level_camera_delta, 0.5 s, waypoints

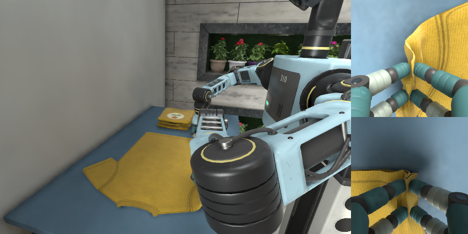R 136 432 825, 4 100 -2, 96 -5 -27, 0, tips 18 -10 129, 19 6 129, -19 8 129, -19 -9 129. L 111 415 478, 4 100 -1, -96 4 26, 1, tips 18 10 128, 19 -6 127, -19 -8 128, -19 8 128. Base. Camera 459, 1 36 93, 100 -2 0

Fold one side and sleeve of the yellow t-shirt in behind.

R487483504498500489499t500518491i500473483m500473483r500528483 L469462508498500492499t500483492i500524485m500526484r500474484
